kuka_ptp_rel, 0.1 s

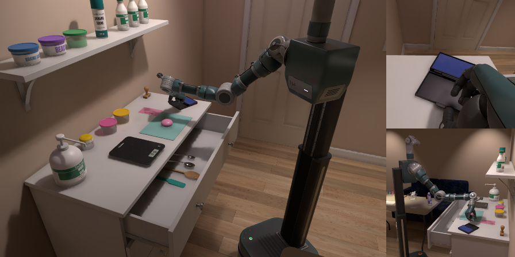R joints 32 27 33 56 -42 -97 125, 401 -662 991, 11 -39 -91, -96 -28 0, 10, tips 17 29 106, 18 65 108, 6 43 74, -10 40 66, -21 39 60. Torso joints 894. Camera 909 805 1727, -34 -79 -51, -92 40 0

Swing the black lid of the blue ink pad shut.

PTP_REL {A1 1.51, A2 1.50, A3 0.09, A4 -4.48, A5 0.47, A6 2.97, A7 1.00}
GRIP(10.3)
